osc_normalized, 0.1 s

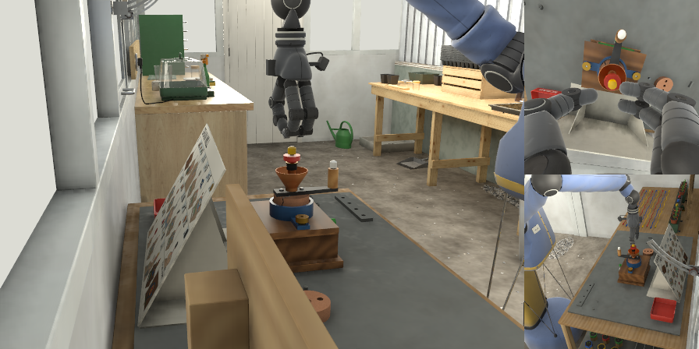R 788 -92 278, 0 0 -100, 0 100 0, 32, tips 0 -33 160, 15 21 161, -15 21 161. Base. Camera 1202 888 487, -33 -91 -27, -94 34 -1

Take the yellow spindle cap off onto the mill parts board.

[0.000, 0.000, 0.000, 0.000, 0.000, 0.000, 0.68, 0.000, 0.018, -0.002, 0.000, 0.000, 0.000, 0.000, 0.000, 0.000, 0.000, 0.000, 0.000]
